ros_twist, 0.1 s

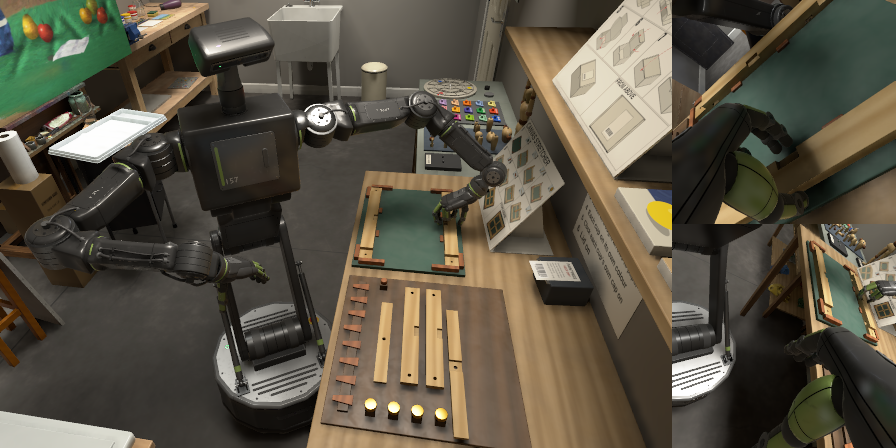R 346 -97 155, 0 1 -100, -62 78 0, 96, tips 15 -12 123, 21 106 124, 4 106 125, -13 107 122, -28 104 102. L 175 617 42, 1 0 -100, 50 87 0, 49, tips 15 -15 125, 24 -79 126, 7 -79 126, -10 -41 61, -22 -40 55. Base. Camera 1122 -114 926, -75 26 -61, 35 94 -3

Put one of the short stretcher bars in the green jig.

right_twist: {linear: {x: 0.000, y: 0.000, z: 0.000}, angular: {x: 0.00, y: 0.00, z: 0.00}}
right_gripper: {position: 0.096}
right_thumb: {thumb_x: 0.000, thumb_y: 0.000, thumb_z: 0.000}
right_index: {index_x: 0.000, index_y: 0.000, index_z: 0.000}
right_middle: {middle_x: 0.000, middle_y: 0.000, middle_z: 0.000}
right_ring: {ring_x: 0.000, ring_y: 0.000, ring_z: 0.000}
right_little: {little_x: 0.000, little_y: 0.000, little_z: 0.000}
left_twist: {linear: {x: 0.014, y: -0.017, z: 0.096}, angular: {x: 0.00, y: 0.00, z: 0.00}}
left_gripper: {position: 0.049}
left_thumb: {thumb_x: 0.000, thumb_y: 0.000, thumb_z: 0.000}
left_index: {index_x: 0.000, index_y: 0.000, index_z: 0.000}
left_middle: {middle_x: 0.000, middle_y: 0.000, middle_z: 0.000}
left_ring: {ring_x: 0.000, ring_y: -0.002, ring_z: 0.011}
left_little: {little_x: 0.000, little_y: 0.000, little_z: 0.000}
cmd_vel: {linear: {x: 0.000, y: 0.000}, angular: {z: 0.00}}
